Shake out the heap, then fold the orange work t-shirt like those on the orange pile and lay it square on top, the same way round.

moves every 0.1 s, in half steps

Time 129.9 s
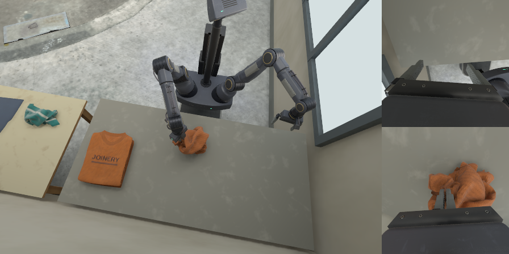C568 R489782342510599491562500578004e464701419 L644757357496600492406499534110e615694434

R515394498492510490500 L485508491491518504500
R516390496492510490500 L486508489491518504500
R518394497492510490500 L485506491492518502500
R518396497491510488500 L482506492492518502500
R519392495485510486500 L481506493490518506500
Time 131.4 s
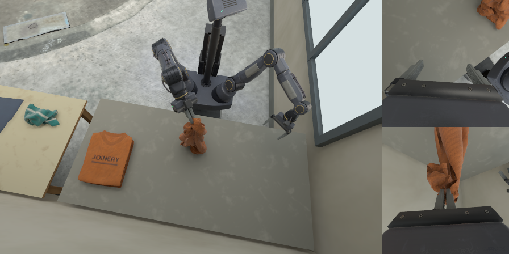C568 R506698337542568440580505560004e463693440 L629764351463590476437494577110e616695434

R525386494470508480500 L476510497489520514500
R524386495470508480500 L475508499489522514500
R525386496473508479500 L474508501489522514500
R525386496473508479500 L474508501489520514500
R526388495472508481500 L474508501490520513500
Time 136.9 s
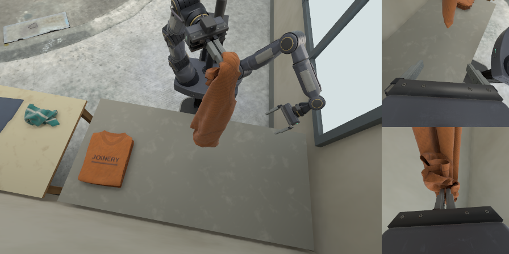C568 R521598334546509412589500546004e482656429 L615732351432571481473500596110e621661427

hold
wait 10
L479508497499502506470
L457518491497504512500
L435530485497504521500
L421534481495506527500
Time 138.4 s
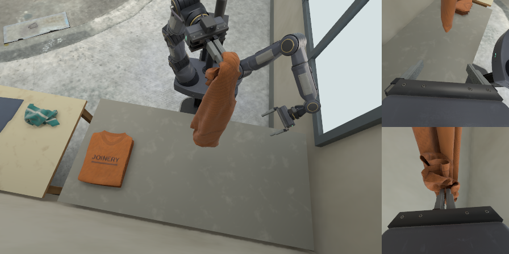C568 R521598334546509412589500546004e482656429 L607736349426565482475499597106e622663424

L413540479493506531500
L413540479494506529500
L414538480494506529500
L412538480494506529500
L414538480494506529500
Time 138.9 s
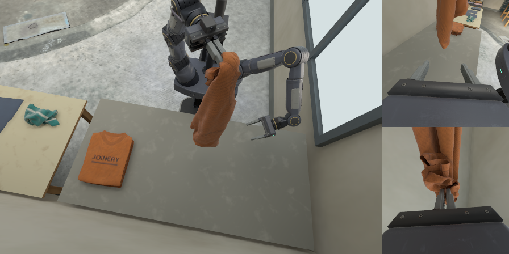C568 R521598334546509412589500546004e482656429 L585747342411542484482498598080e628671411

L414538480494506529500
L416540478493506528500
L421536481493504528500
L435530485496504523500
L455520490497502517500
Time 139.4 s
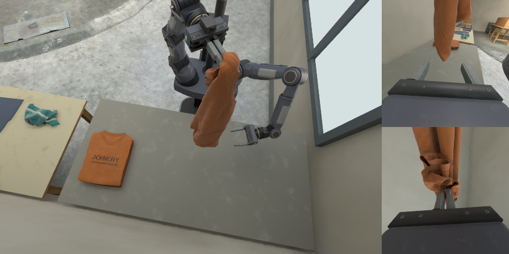C568 R521598333546509412589500546004e482656429 L565757337402518487487499599080e632687395

L474508496
hold
L498498503
hold
hold
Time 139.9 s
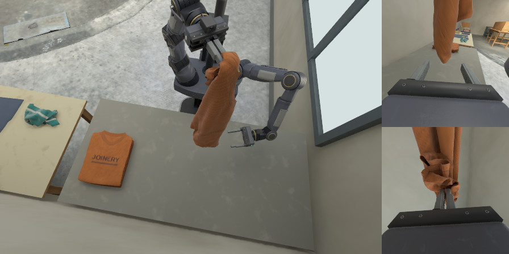C568 R521598334546509412589500546004e482656430 L562758336402514487487500599080e633690393

L484500500
L464500497
L444502497
L433504495
L424504495
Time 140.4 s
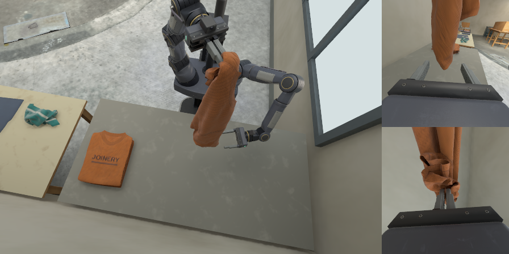C568 R521598334546509412589500546004e482656429 L550759334402514488487500599080e630692390

L423504492
L425504493
L427502494
L442502496
L460502497
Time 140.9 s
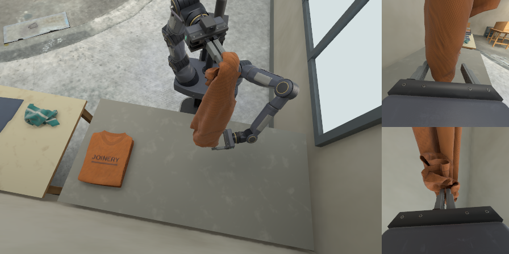C568 R521598334546509412589500546004e482656430 L533760332402514488487500599080e624695383

L479500499
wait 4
L498498503500500500460
L498498503500500500460
L499498502500500500460
hold
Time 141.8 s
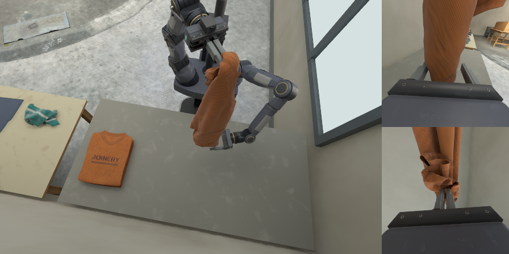C568 R521598334546509412589500546004e482656430 L531760332402514487487500599076e623696382

L499500502500500500460
L498500503500500500460
L499498502500500500490
L499498502500500500490
L499498502498500499490
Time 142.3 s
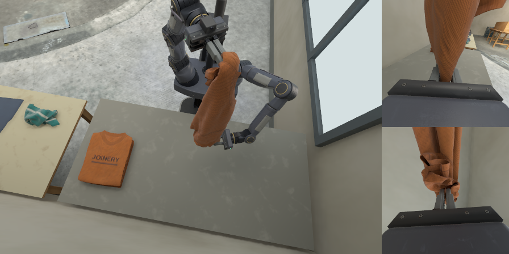C568 R521598334546509412589500546004e482656430 L531760332402514487487500599021e623696382

L498498503500500500490
L498498503500500500490
L499498502500500500490
L501498503500500500490
L501498503500500500494
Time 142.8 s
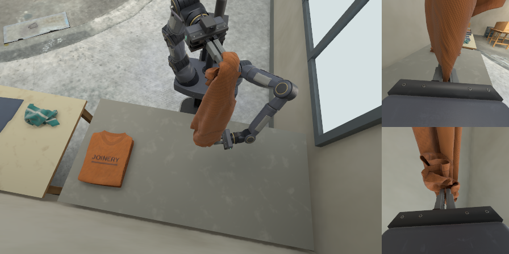C568 R521598334546509412589500546004e482656430 L531760332402514487487500599011e623696382

L499500502500500500494
L499498502498500499495e493500496
L498498503e492498498
hold
hold
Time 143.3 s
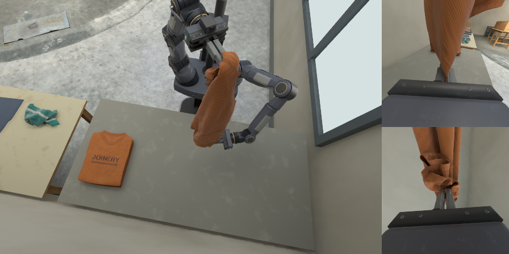C568 R521598334546509412589500546004e482656429 L531760332402514487487500599004e622695382

L499498502500500500490
hold
hold
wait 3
R482516503502498501500 L520486502
R465536505503496502500 L541472501500498500500
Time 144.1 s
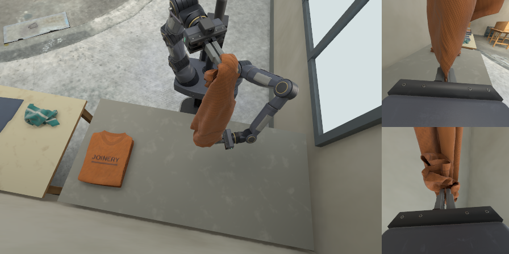C568 R519600333547510412588500547004e480656430 L534759331402514487487500599004e623695383

R444556509507494504500 L561456499501496498500
R434570510509492505500 L574446497501494498500
R429580507510492506500 L582438495499494497500
R431580506510492506500 L577438495498494499500
R434582505510490506500 L576436494500494500500
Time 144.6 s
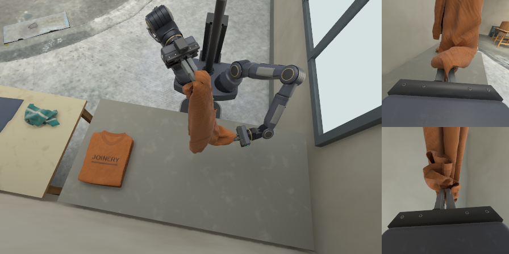C568 R503619334552519417585500553004e462655444 L553745330403516482481500598004e627683395

R437584504510490506500 L575436495501492498500
R439586505510490506500 L570434495500492496500
R440588506512490507500 L568432496501492494500
R442588508514490511500 L566432495503492490500
R443590506515488514500 L564432494504492486500
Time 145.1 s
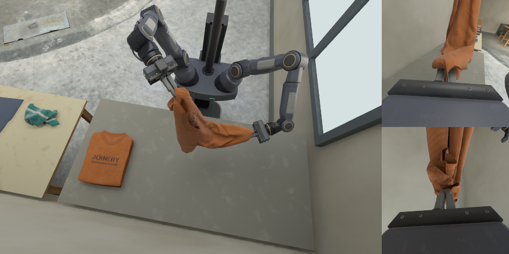C568 R488642335557532424580501561004e455656450 L571728329406522475474499597004e627673408

R446590505515488514500 L560434494504490486500
R445596507517488515500 L560430494505490484500
R447594508517488515500 L559428495505490484500
R449596507515486514500 L559428495505490484500
R452596506515486514500 L554428495505490484500
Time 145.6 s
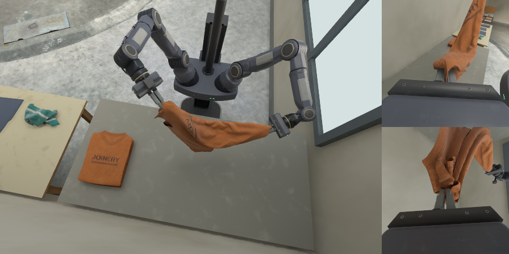C568 R474667336560548437572501570004e452658448 L587710327412537469466499594004e623665418

R452598506517488515500 L551426496505490484500
R451598508516488516500 L549422496505490484500
R455596508515488514500 L548426498506490485500
R465578507512490512500 L538438499504492489500
R476554505509492508500 L524456498502494492500
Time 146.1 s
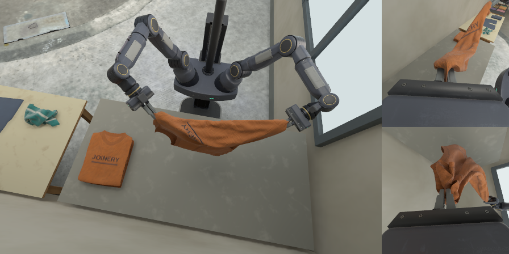C568 R464690337559563449565500576004e448660442 L598693326420549464459500591004e621663421

R488526505 L512478500
hold
L501498503
hold
hold
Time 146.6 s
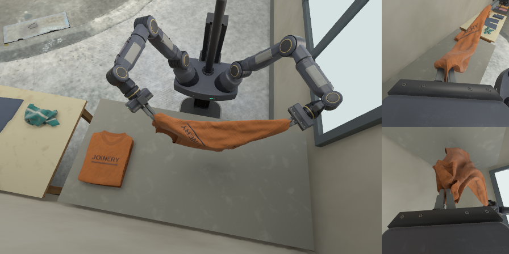C568 R463692337559564451564500577004e448661441 L599691325421550464458500591004e621663421

hold
R501498503
R502498501
hold
hold
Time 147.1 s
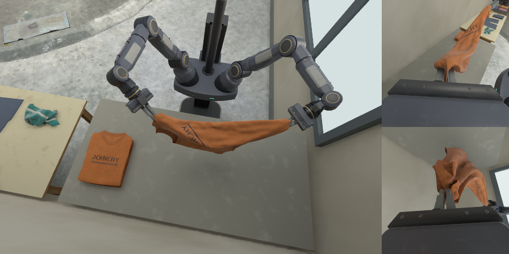C568 R463692336559564451564500577004e448661441 L599691325421550464458500591004e621663421

hold
hold
hold
hold
hold
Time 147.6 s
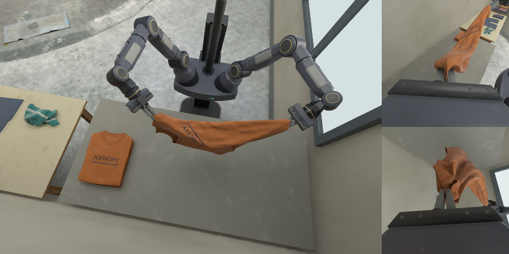C568 R463692336559564451564500577004e448661441 L599691325421550464458500591004e621663421

hold
hold
hold
hold
hold
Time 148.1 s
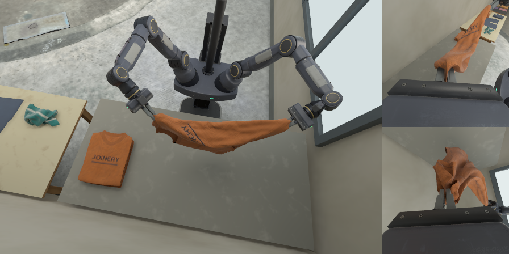C568 R463692336559564451564500577004e448661441 L599691325421550464458500591004e621663421

hold
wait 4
R503506527501498503500 L507506520501500498500
R504516551 L513516540500500496500
R504524579501498503500 L521526563502502492500
R506532592502496504500 L523532572503504490500
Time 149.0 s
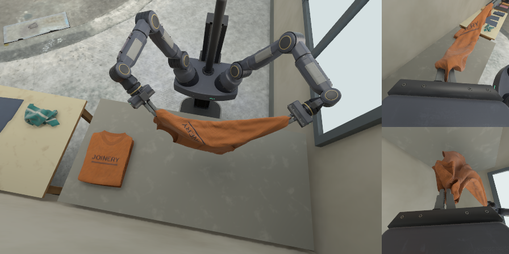C568 R464695345559565452563500577004e450658449 L602694332422552464458500591004e619661427

R507540590504496505500 L523540567503506490500
R508542581505496503500 L522544562505504491500
R504546572505496503500 L521546554505504491500
R502546564504496505500 L520546549503504490500
R501548549504496505500 L516548535503506490500
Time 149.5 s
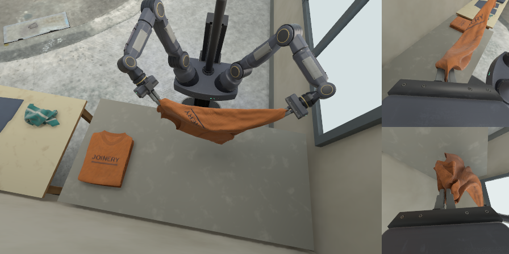C568 R465707365557569455561500579004e455655465 L607706347426559469462500593004e617658434

R502548536504496505500 L514552527504504489500
R500552519504496505500 L511554513503504490500
R498556508504498505500 L509554505503502490500
R495562497504500505500 L508560495503500490500
R493566491504500505500 L505566487503500490500
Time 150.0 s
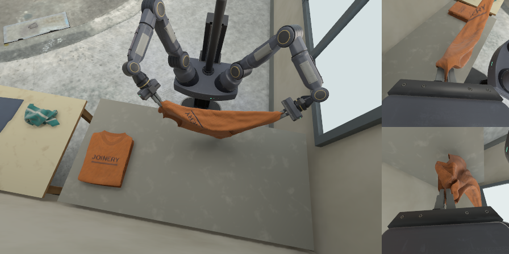C568 R465721369555573459560500580004e455655464 L610720350430567474465500594004e618659433

R493570484503500507500 L504570481502500492500
R492572479503500507500 L504572477502500492500
R492574474503500507500 L505574473503498490500
R490578471504500505500 L504576470503498490500
R489576468504500505500 L503576467502500492500
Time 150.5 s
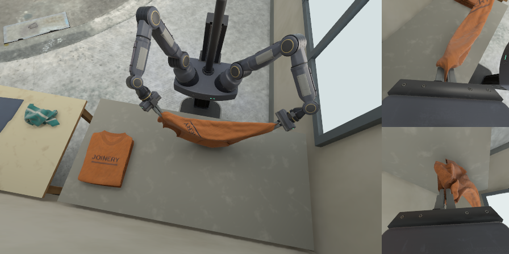C568 R463741362552577462560500580004e449658452 L611740343436573476465500594004e623663423

R490576466503500507500 L503576464502500492500
R491574464503500507500 L500576461503500490500
R491570464503500507500 L500572461503498490500
R489568463504500505500 L499568462502498492500
R490564462503500507500 L500564465501498491500
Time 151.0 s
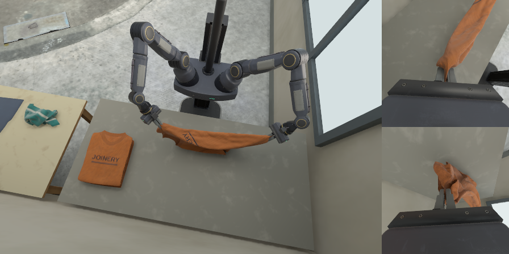C568 R460760353548580465559500580004e443666435 L611760333441578478465500594004e627672409

R492562463503500507500 L499564462501498491500
R493558461503502507500 L498562460502498492500
R492558458504502505500 L498560460502498492500
R492556455504502505500 L498556460502498492500
R491554453503502507500 L497556454502498492500
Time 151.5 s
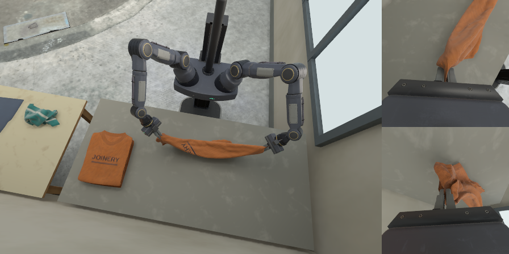C568 R459776341543584468560500580004e440676420 L611776322447582480464500593004e628682396

R492552451503500507500e507544437 L496556451502496492500
R493552449504500505500e510548436 L497556450502496492500
R492552447504502505500e512552437 L497554450502498492500
R491552444503502507500e513556438 L497554447502498492500
R490548443503502507500e516558442 L498550445502498492500
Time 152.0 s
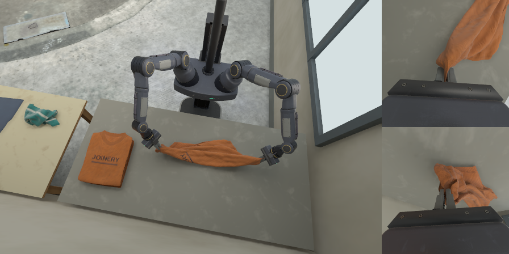C568 R457790327539587470561500579004e443688404 L610791308453586481463500593004e625696383

R491546441503500507500e518564443 L497550442502496492500
R490546438504500505500e521570445 L495550441502496492500
R491546437503502507500 L496550440502498492500
R492542435501502505500 L496546440502498492500
R494532448502502504500 L496536451501498494500
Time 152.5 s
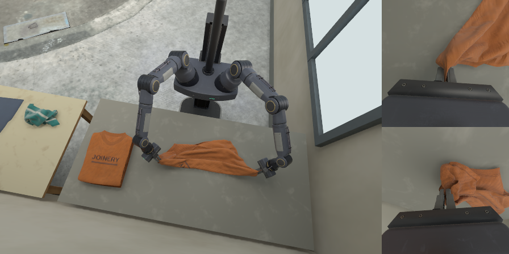C568 R455802310534590473562500578004e448706390 L610804292459590483461499592004e617716371

R495520465 L496522467500498496500
R498508485499500502500 L498510485
R498502496 L499500497498498499500
R499498502
L501496503
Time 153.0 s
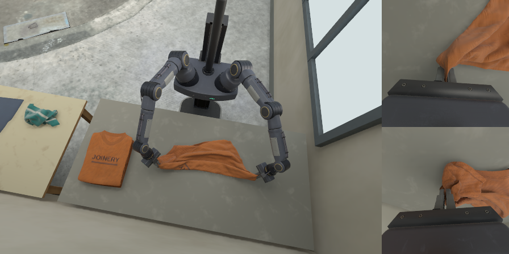C568 R454805305533591474562500578004e450712387 L609808287461591483460500592004e615724368

hold
hold
L501498503
L502498501
hold
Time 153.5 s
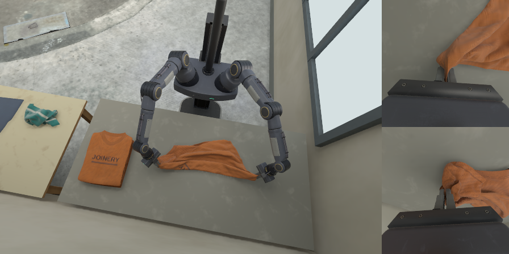C568 R454805305533591474562500578004e450712387 L610808287461591483460500592004e615724368

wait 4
R501498503500500500540
R501498503500500500540
R499498502500500500540
R498498503500500500540
R498500503500500500540
R501500503500500500534
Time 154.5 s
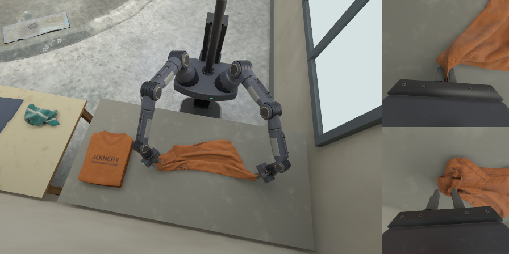C568 R454805305533591474563500578038e450712387 L610808287461591483460500592004e615724368

hold
R501498503
hold
hold
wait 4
R496486507498500499530 L488478509
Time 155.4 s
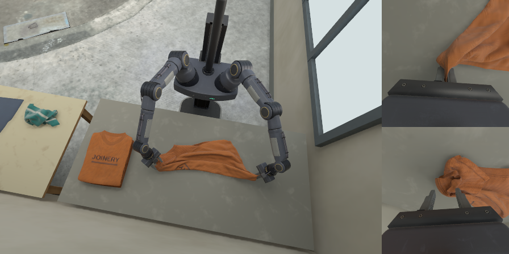C568 R454805305533591474563500578050e450712387 L610808287461591483460500592004e615724368

R490472513498500496500 L475454515
R484456519496500495500 L461426523499498502500
R482448522495500492500 L450412529499496502500
R483444525493500491500 L447402531499496502500
R485446526495500492500 L449404530501498503500
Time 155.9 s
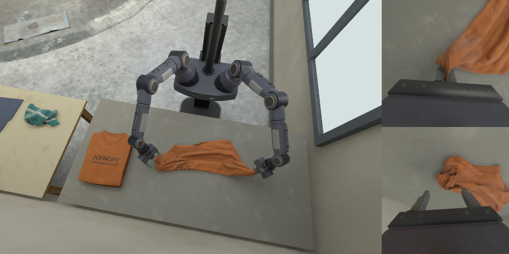C568 R450795309537588470563500578080e445704393 L600790292461590481458501591004e613702373

R486446524494500494500 L452402530500498504500e478422533
R488448523494500494500 L455404529500496504500
R490450524495498492500 L455404529
R492450525495498492500 L457404530499498502500
R495454527495500492500 L459402529499498502500
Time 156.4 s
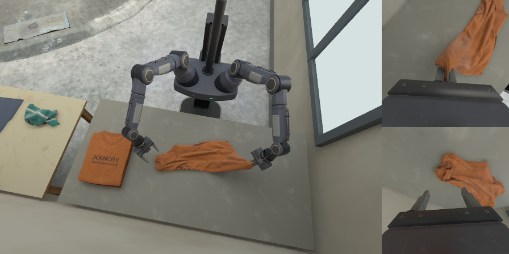C568 R447782315542584467562500578080e441694401 L588766299459589480456500590004e608683384

R498456527494500494500 L464400530498496503500
R501458526493498491500 L464398530496494507500
R504458525493496489500 L465398528494494510500
R507458527493496489500 L465398528492494514500
R508458526493494489500 L468398527491494515500
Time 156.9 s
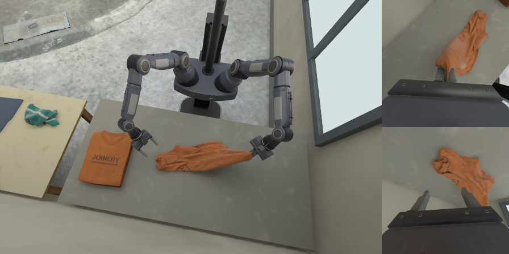C568 R448771322549579463561500579080e437687410 L578740306455585474452501588004e607669398

R508460526493494489500e491484523 L468398527489494514500
R507462527494494487500 L468398527489494514500
R509462528494494487500 L468396527491494515500
R510460529493494489500 L469394528491494515500
R511462528493494489500 L469396528489494514500
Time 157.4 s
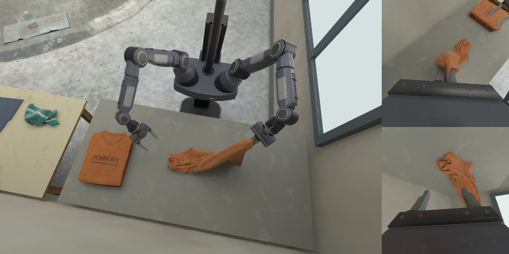C568 R450762328559571461556498583080e434682418 L570714313446576464447502585004e608661412

R511462528493494489500 L471396529489494514500
R513464529494494487500 L471392529489494514500
R513462529493494489500 L472394528489494514500
R515464530493494489500 L472392528488494516500
R517462531493494489500 L473392530488494516500
